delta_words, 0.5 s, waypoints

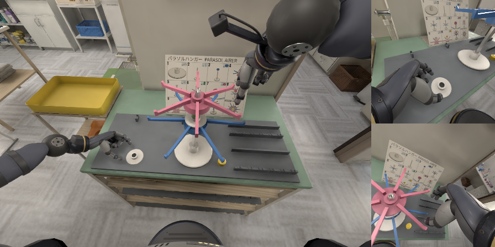R 146 261 326, -8 100 3, 34 0 94, 60, tips 14 10 125, 23 84 126, 6 84 125, -10 40 63, -21 39 58. L -255 565 318, 62 76 -18, -28 0 -96, 39, tips 15 -10 124, 15 -84 125, 7 -43 74, -10 -40 66, -22 -39 59. Base. Head 0 51. Camera 629, 0 78 63, 100 0 0

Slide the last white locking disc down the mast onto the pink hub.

R right 69 down 99 away 12 tipaway 2 ccw 15 tipleft 11 open 1t500499500i500500500m501500500r500501503l500500502 L away 1 tipaway 0 open 1t500499500i500500500m500499500r499500500l500500500 B500500500
